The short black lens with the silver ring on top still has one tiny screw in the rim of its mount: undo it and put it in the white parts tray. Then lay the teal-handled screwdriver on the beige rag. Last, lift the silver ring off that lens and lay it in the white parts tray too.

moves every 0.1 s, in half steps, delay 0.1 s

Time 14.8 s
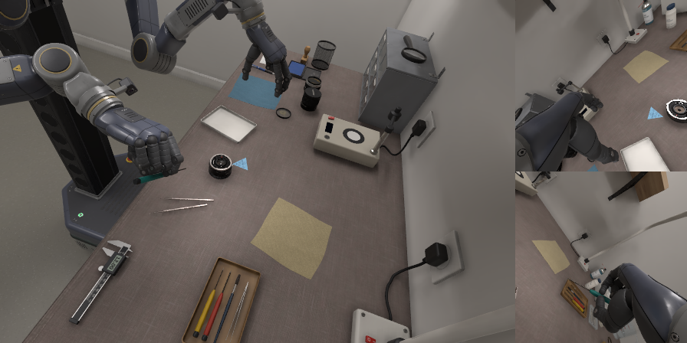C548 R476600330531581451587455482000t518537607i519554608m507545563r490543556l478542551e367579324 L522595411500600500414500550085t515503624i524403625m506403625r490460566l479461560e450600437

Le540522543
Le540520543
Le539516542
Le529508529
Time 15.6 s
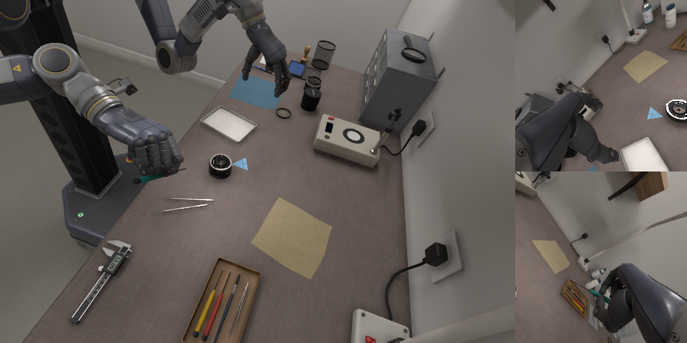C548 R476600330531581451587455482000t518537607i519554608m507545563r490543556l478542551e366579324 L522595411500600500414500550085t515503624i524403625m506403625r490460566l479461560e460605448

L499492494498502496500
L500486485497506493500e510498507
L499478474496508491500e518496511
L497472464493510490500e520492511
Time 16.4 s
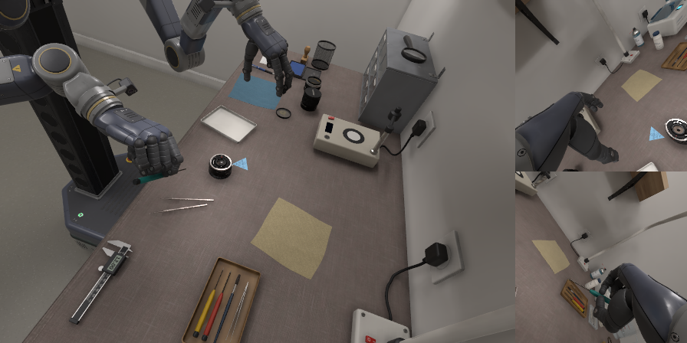C548 R476600330531581451587455482000t518537607i519554608m507545563r490543556l478542551e366579324 L521586395515599493423516562085t515503624i524403625m506403625r490460566l479461560e468602452

L474480437492520488500e532486523
L467492438496522491500e533484524
L462504440497522493500e535482528
L458518447498522496500e534482531
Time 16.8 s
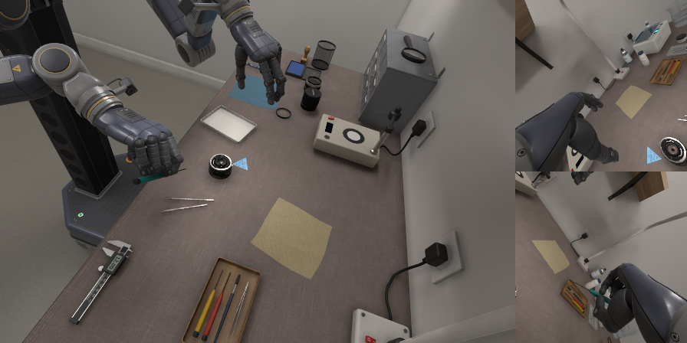C548 R476600330531581451587455482000t518537607i519554608m507545563r490543556l478542551e366579324 L514584381521597487436524573085t515503624i524403625m506403625r490460566l479461560e475598457

L460534455500520500500e534480531
L461544463503516503500e533480533
L464556475505514506500e530478532
L469564485507512510500e528478533
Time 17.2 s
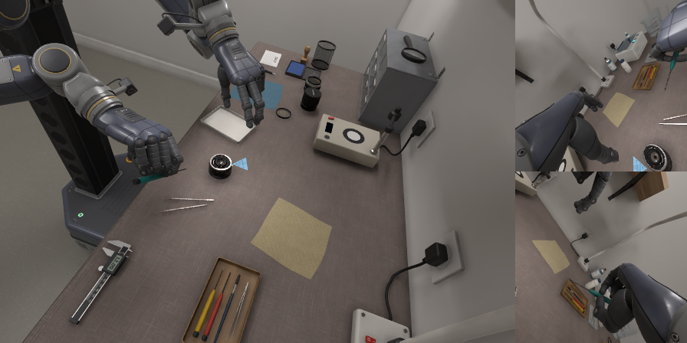C548 R476600330531581451587455482000t518537607i519554608m507545563r490543556l478542551e366579324 L506594372517598487445520581085t515503624i524403625m506403625r490460566l479461560e482594464

L475570494508508512500e526480532
L481570502509506511500e524480529
L484568509510504513500e519482527
L490562516508500512500e515484524
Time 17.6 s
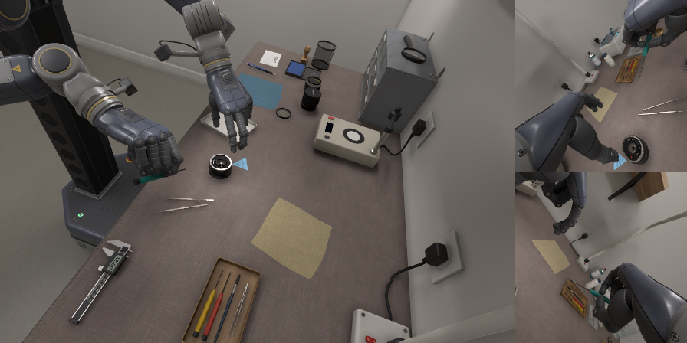C548 R476600330531581451587455482000t518537607i519554608m507545563r490543556l478542551e366579324 L501610371508600494448509585085t515503624i524403625m506403625r490460566l479461560e487589471

L493554519507498510500e514484522
L493544519507498510500e512486517
L496534515506498508500e508490512
L499522512e503496507
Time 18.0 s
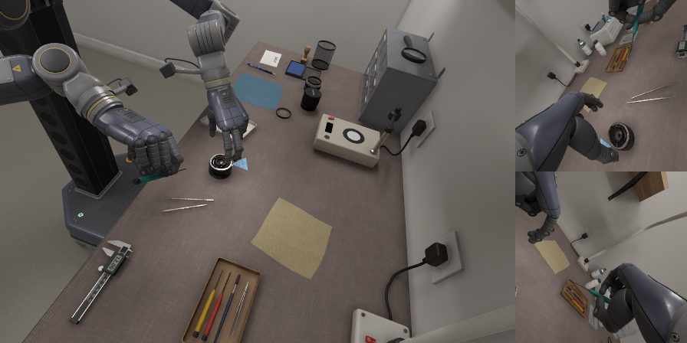C548 R476600330531581451587455482000t518537607i519554608m507545563r490543556l478542551e366579324 L500620375501600499446501584085t515503624i524403625m506403625r490460566l479461560e490586475

L499510507501500502500e502498504
hold
hold
L498522505502496499500t500498500i500502500m500503500
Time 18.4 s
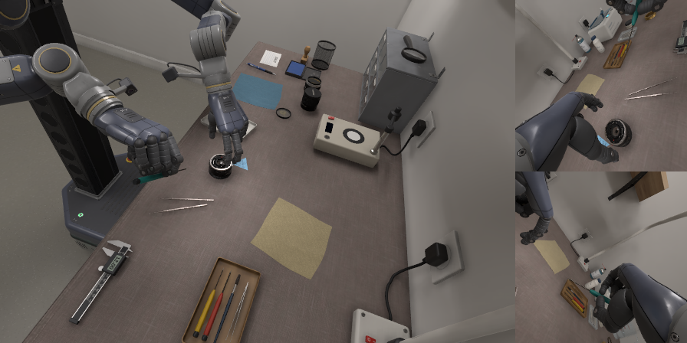C548 R476600330531581451587455482000t518537607i519554608m507545563r490543556l478542551e366579324 L500622376500600500446500584085t515503624i524403625m506403625r490460566l479461560e490586476

L498546505502492499500t500496500m500502500
L497552503500492500500t500488501i499506501m500506500r500500498l500500498
L497546503500494500500t500497500i500502500m500502500r500500499l500500499
L497538503t500503500i500499500m500499500r499500500l500501500
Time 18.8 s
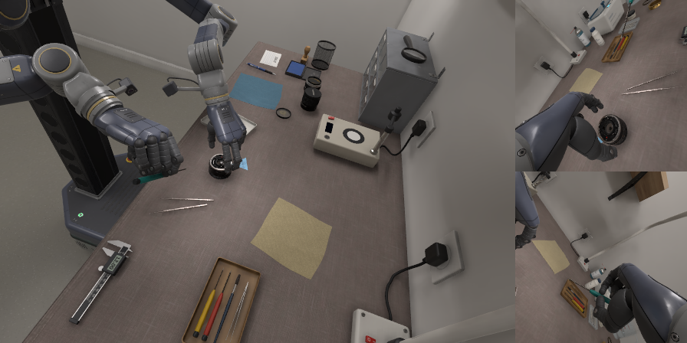C548 R476600330531581451587455482000t518537607i519554608m507545563r490543556l478542551e366579324 L500632376500600501442499581072t515495625i524408626m506408625r490460565l479461559e487592476

L497528503499498498500r500500501l500500501
L499522503r500500501
L499516503e501500502
Le503496501
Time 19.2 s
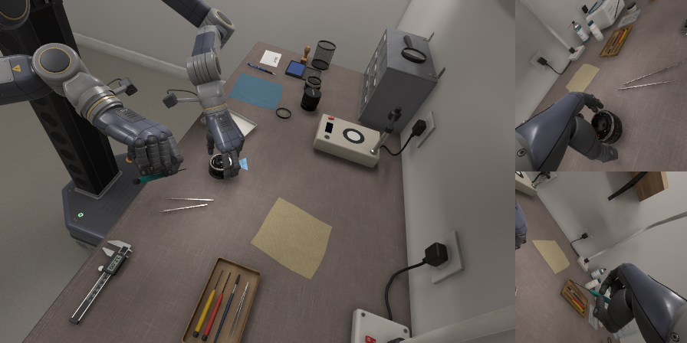C548 R476600330531581451587455482000t518537607i519554608m507545563r490543556l478542551e366579324 L499638376500600501441500581081t515501625i524406626m506405625r490460566l478461560e486594476

hold
hold
Lt500498500i500503500m500504500
Lt500497500i500504500m500505500
Lt500497500i500504500m500505500
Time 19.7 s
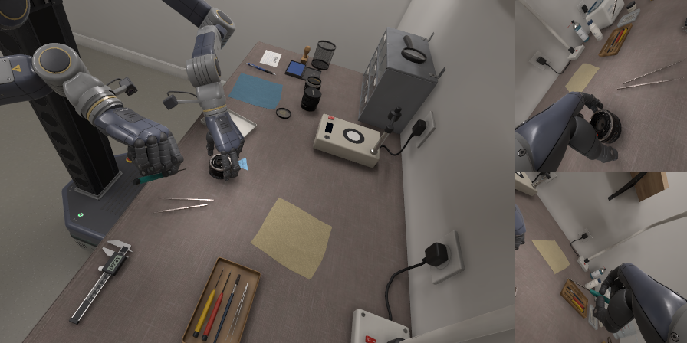C548 R476600330531581451587455482000t518537607i519554608m507545563r490543556l478542551e366579324 L499638376500600501441500581078t515500625i524407626m506408625r490460566l478461560e487593476

Lt500497500i500504500m500505500
Lt500497500i500504500m500505500
Li500504500m500505500
Lt500497500i500504500m500501500
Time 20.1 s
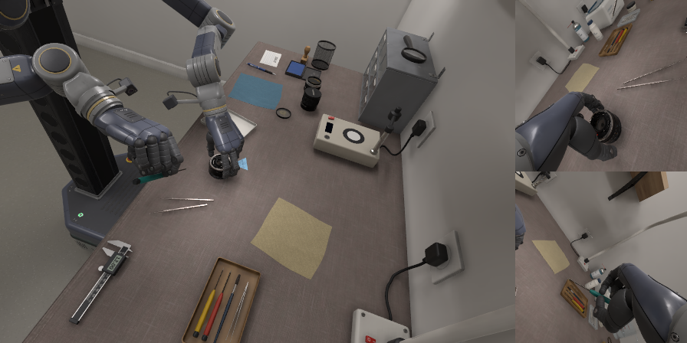C548 R476600330531581451587455482000t518537607i519554608m507545563r490543556l478542551e366579324 L499638376500600501441500581068t515496625i524413626m506414625r490460566l478461560e487593476

Li500504500m500499500
Lt500497500i500504500
Lt500497500i500499500
Lt500497500
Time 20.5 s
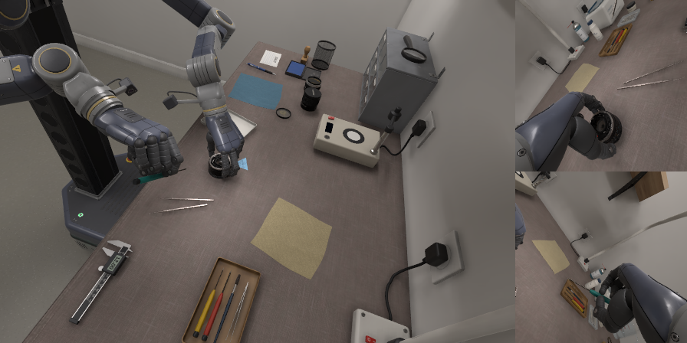C548 R476600330531581451587455482000t518537607i519554608m507545563r490543556l478542551e366579324 L499638376500600501441500581063t515492625i524416626m506413625r490460566l478461560e487593476

Lt500497500
Lt500497500
Lt500497500
Lt500497500
Lt500497500
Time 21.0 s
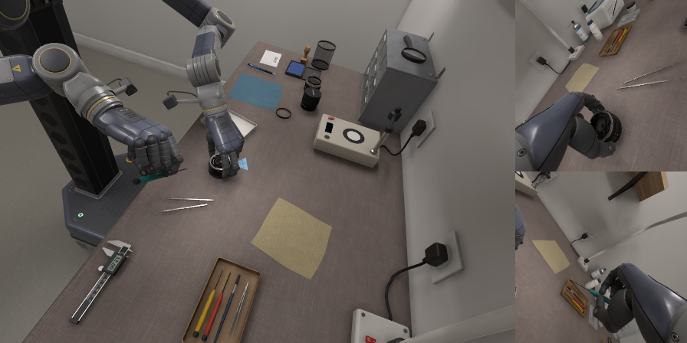C548 R476600330531581451587455482000t518537607i519554608m507545563r490543556l478542551e366579324 L499638376500600501441500581061t515490625i524414626m506413625r490460566l478461560e487593476

Lt500497500
Lt500494500i500503500m500504500r500500499
Lt501478496i499512499m500512498r500500497l501500498
Lt502464491i498519498m500519496
Lt503461488i498520497m500520495r500500497l501500497
Lt503459487i498523496m500523494r500500497
Lr500500497l500500498
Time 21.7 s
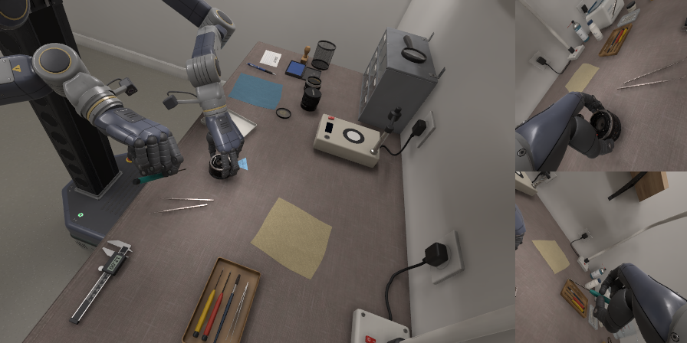C548 R476600330531581451587455482000t518537607i519554608m507545563r490543556l478542551e366579324 L499638376500600501441500581055t515485624i524416625m506415625r490460563l479461557e487593476

Lm500523495r500500497l500500498
Lr500500497l500499498
hold
Li498522497m500522495r500499498l500499498
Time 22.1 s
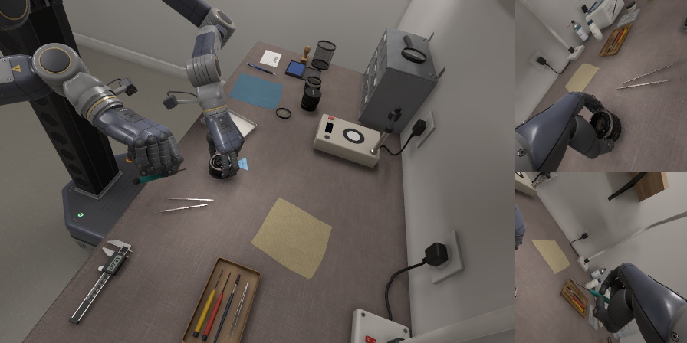C548 R476600330531581451587455482000t518537607i519554608m507545563r490543556l478542551e366579324 L499638376500600501441500581055t515486625i524416625m506416625r490460558l479459553e487593476

hold
L499494503
L499488503r499499498l500499498
L499480503
L499474503
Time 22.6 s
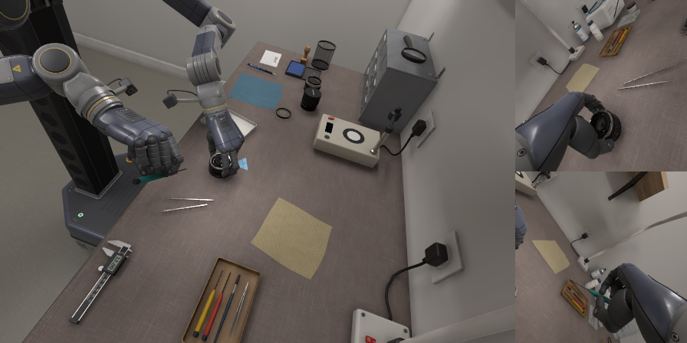C548 R476600330531581451587455482000t518537607i519554608m507545563r490543556l478542551e366579324 L499636376500600501441500581055t515486625i524416625m506415625r490458556l478458551e487593476

L499458503r500498499
L499444503
L500438509499498503500
L501438522498494505500
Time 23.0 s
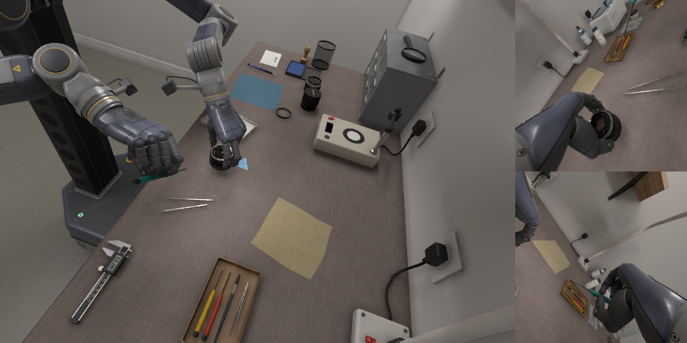C548 R476600330531581451587455482000t518537607i519554608m507545563r490543556l478542551e366579324 L500626377500600500441499580055t515486625i524416625m506415625r490457555l478458551e489589476

L508448541497488508500e512486527
R501498506 L511462557496484511500e510494542
R508494527500498500500 L510470566495480513500e506502548
R515492548502496499500 L509474568495480513500
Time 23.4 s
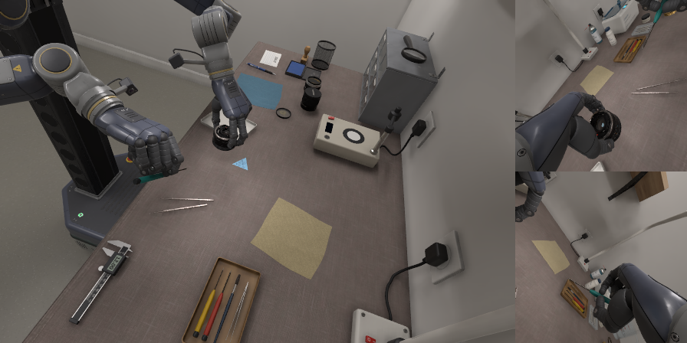C548 R477600332532581451588455482000t518537607i519554608m507545563r490543556l478542551e368579324 L501616388492600497432497573055t515486625i524416625m506415625r490457555l478458551e491588485

R521490565502496499500 L511476568497480512500
R524488572503496501500e581508485 L510476566497480512500
R527488578504494500500e589502488 L508476567495480513500
R527488578504494498500e592502495 L509474568495480513500
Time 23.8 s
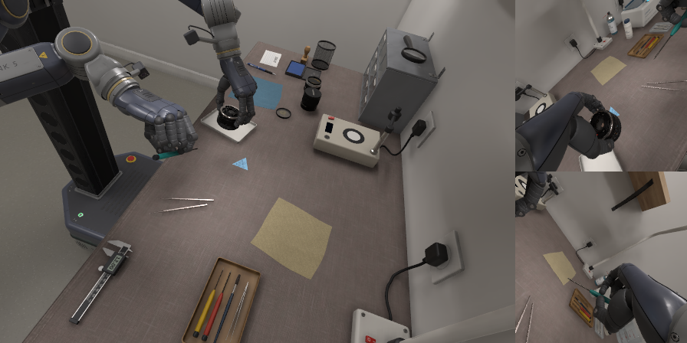C548 R482598347534582454588455484000t518537607i519554608m507545563r490543556l478542551e385581321 L503611402484598491422493562055t515486625i524416625m506415625r490457555l478458551e490591496

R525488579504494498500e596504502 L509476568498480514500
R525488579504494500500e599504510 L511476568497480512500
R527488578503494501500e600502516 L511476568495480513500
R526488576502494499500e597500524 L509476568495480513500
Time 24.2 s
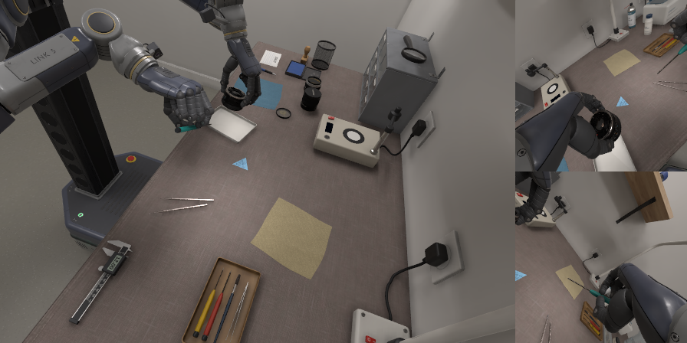C548 R488595364536584458589456487000t518537607i519554608m507545563r490543556l478542551e406582323 L505606416476596484414486549055t515486625i524416625m506415625r490457555l478458551e487592506

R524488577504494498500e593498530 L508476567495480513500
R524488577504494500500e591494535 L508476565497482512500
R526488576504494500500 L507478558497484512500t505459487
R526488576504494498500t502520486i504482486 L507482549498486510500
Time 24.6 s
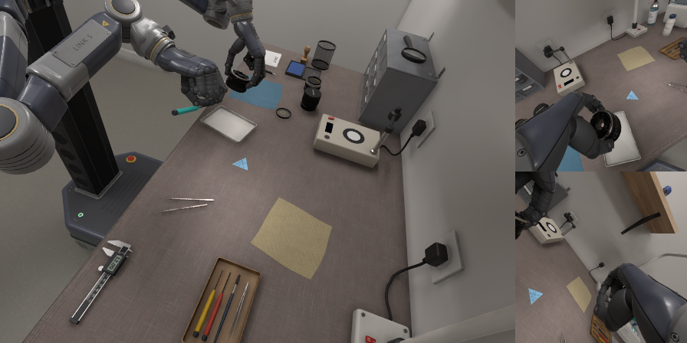C548 R494593381538585462589456490000t518540605i520550606m507545563r490543556l478542551e426581331 L507601430469592477410479537055t515486625i524416625m506415625r490457555l478458551e484594515

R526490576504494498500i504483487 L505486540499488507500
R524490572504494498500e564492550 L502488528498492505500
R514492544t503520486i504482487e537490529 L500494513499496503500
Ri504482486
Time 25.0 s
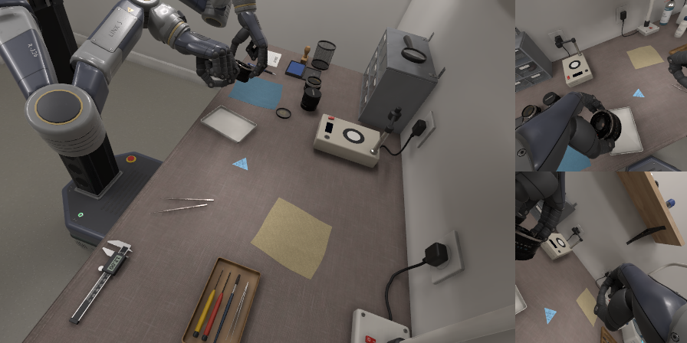C548 R499591396540585466589455492000t518541606i519550607m507545563r490543556l478542551e439580341 L508599437467591474408476531055t517486625i524416625m506416625r490457555l478458551e482594518

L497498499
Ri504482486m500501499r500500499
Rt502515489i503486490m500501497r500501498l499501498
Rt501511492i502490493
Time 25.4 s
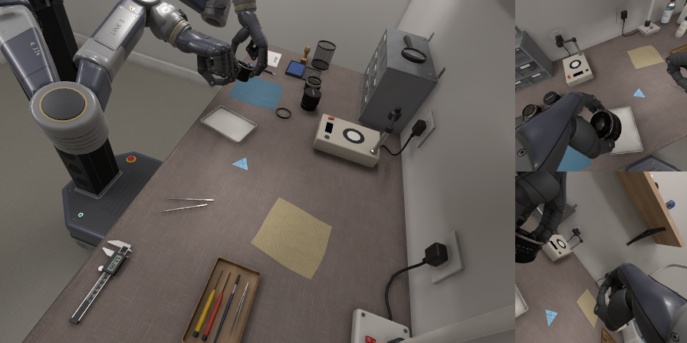C548 R499591395540585466589455492000t518541606i520550607m507545562r490543555l478542550e439580341 L508599436467591474408476531055t517486625i524416625m506416625r490457555l478458551e482594518

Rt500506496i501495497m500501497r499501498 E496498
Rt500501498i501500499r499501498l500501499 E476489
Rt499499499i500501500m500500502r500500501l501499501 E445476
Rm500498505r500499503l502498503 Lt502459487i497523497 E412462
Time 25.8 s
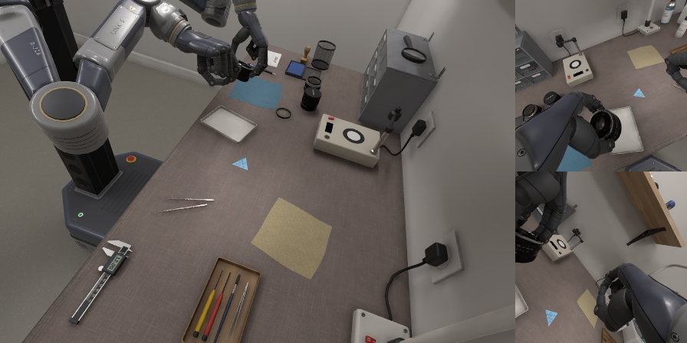C548 R499591395540585466589455492000t518540605i520552607m507546560r490544554l477543549e439580341 L508599436467591474408476531055t517486625i524416625m506416625r490457555l478458551e482594518

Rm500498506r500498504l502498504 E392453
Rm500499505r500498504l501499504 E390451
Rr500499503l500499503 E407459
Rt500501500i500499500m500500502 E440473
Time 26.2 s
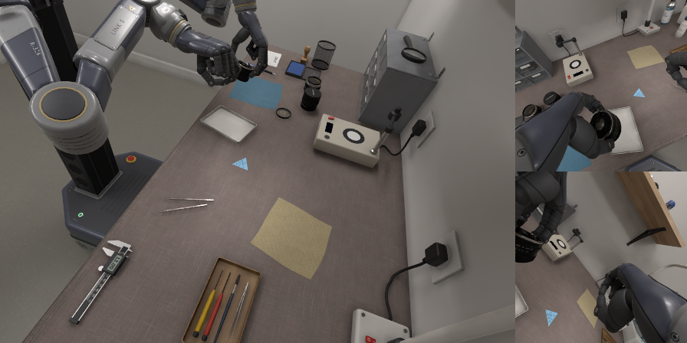C548 R499591395540585466589455492000t517539605i520552607m507544566r490542559l478541554e439580341 L508599436467591474408476531055t516486625i524416625m506416625r490457555l478458551e482594518

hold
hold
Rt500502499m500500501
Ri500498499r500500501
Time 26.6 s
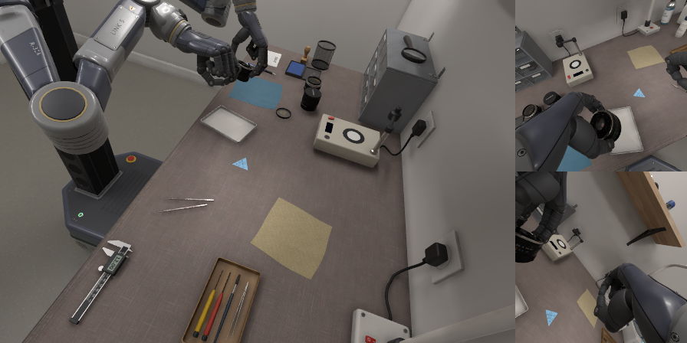C548 R499591395540585466589455492000t517539605i519552607m507544568r490542560l478540554e439580341 L508599436467591474408476531055t516486625i524416625m506416625r490457555l478458551e482594518

hold
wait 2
R497506501e500508500 L497506501e500508500
R497520501e500522500 L497520501e500520500
R497536501e500536500 L497534501e500534500
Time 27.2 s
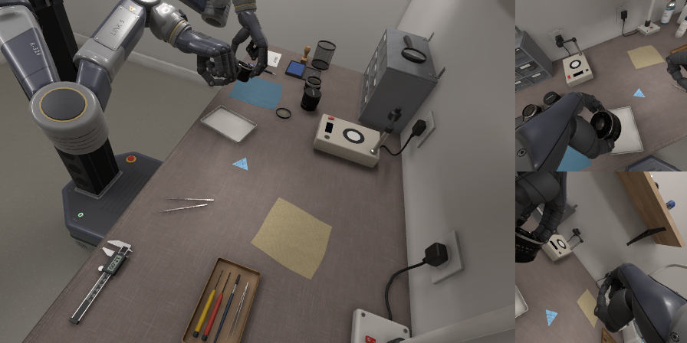C548 R499593395540585466589455492000t517539605i519551607m507544568r490542561l478540554e439582341 L508601436467591474408476531055t516486625i524416625m506416625r490457555l478458551e482597518

R498546499e498546499 L500544500e498544499
R498550499e496550498 L500550500e496550498
R498548499e498546499 L497546501e498546499
R497542501e500544500 L497542501e500542500
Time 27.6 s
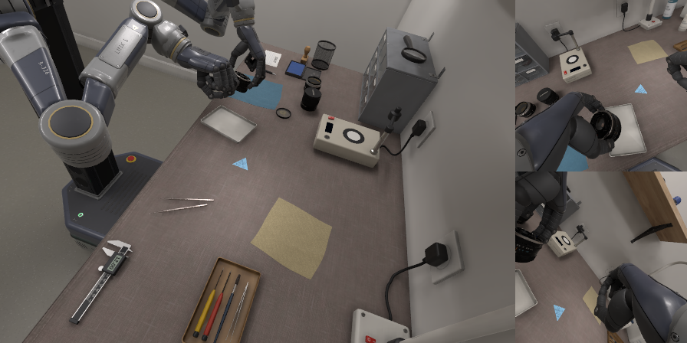C548 R499603395540585466589455492000t517539605i519551607m507544568r490542561l478540554e439592341 L508611436467591474408476531055t516486625i524416625m506416625r490457555l478458551e482607518

R497538501t500502500e500542500 L497538501e501540498
R497538501e500540500 L497538501e501540498
R498540499e500542500 L498538499e501540498
R498534499t501502499e502538501 L498532499e505536498
